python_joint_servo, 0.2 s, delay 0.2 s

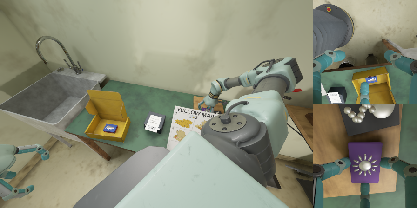R joints 49 93 -99 80 -88 49 59, 218 -673 33, 0 1 -100, 2 100 1, 55, tips 0 -37 146, 31 19 146, -28 16 145. L joints 89 46 -76 127 -127 125 93, 388 193 303, 0 0 -100, 57 82 0, 80, tips 0 48 147, 41 -24 146, -41 -24 147. Torso joints 458. Base. Head -42 49. Camera 83 -55 691, 49 -44 -75, -67 -75 0
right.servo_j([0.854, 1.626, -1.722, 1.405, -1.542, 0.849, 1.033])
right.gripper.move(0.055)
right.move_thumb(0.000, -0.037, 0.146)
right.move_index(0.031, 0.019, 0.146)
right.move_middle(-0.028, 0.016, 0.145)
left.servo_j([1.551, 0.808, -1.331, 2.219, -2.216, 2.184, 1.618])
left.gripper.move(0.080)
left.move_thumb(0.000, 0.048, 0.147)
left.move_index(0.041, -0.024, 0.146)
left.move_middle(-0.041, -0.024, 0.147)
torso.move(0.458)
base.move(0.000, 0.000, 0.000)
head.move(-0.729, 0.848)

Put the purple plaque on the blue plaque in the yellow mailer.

right.servo_j([0.921, 1.635, -1.544, 1.545, -1.800, 1.114, 1.160])
right.gripper.move(0.040)
right.move_thumb(0.000, -0.021, 0.141)
right.move_index(0.015, 0.004, 0.139)
right.move_middle(-0.015, 0.009, 0.141)
left.servo_j([1.550, 0.808, -1.332, 2.217, -2.216, 2.183, 1.617])
head.move(-0.728, 0.848)
